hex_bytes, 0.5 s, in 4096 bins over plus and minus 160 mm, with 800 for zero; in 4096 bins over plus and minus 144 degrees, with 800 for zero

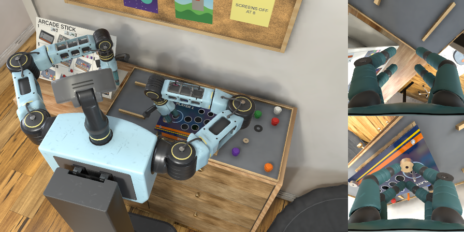R -34 1090 804, 21 97 14, -57 0 82, 18, tips 18 -15 131, 19 19 131, -19 6 128, -19 -7 128. L -285 1066 985, 0 100 0, 25 0 -97, 33, tips 19 25 131, 19 -25 131, -19 -25 131, -19 25 131. Base. Camera 1227, -1 81 59, 100 1 0

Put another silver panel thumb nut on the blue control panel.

85E8517E67F87FF7EAF918008008008008008008008008008008008007FF801800800800800B22800800800800800800800800800800800800800800800
